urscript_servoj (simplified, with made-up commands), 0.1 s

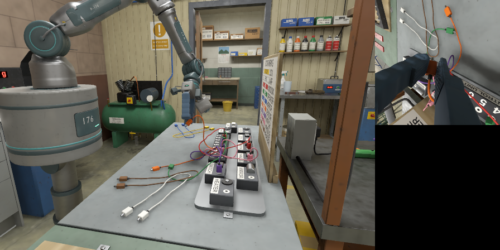R joints -26 54 99 -46 54 68, 540 92 1028, 4 -62 -78, 10 78 -62, 16. Torso joints 411. Base. Camera 735 -749 1237, -22 94 -25, 97 22 -2
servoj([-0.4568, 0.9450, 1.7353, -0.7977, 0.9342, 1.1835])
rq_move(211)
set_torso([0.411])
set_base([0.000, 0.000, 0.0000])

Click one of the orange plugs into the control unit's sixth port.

servoj([-0.4755, 0.9103, 1.7721, -1.0473, 0.7835, 1.6399])
rq_move(255)
